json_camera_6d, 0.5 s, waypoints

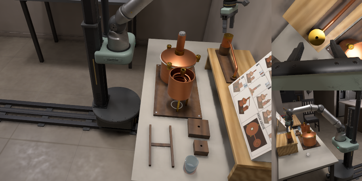R 524 -353 1273, 15 83 53, -69 47 -54, 71. Base. Camera 1596, 1 -75 -67
{"arm": {"position": [0.524, -0.353, 1.273], "rotation": [0.705, 0.290, -0.648, -0.694, 0.471, -0.544], "gripper": 0.071}, "base": [0.000, 0.000, 0.000]}

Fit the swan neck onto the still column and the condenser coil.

{"arm": {"position": [0.536, -0.289, 1.312], "rotation": [0.698, 0.291, -0.654, -0.701, 0.468, -0.539], "gripper": 0.071}, "base": [0.000, 0.000, 0.000]}
